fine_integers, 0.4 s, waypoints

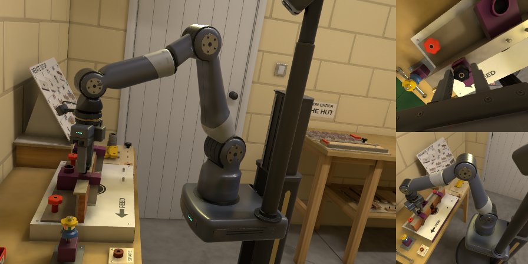R 510 108 163, 0 0 -100, -36 -93 0, 34. Base. Camera 540 1042 542, -33 -91 -26, -94 30 15
51021,10824,16329,30867,-5808,29,3432,0,0,0

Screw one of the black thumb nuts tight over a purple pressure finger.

50998,10854,16304,31395,559,8,1989,0,3,0
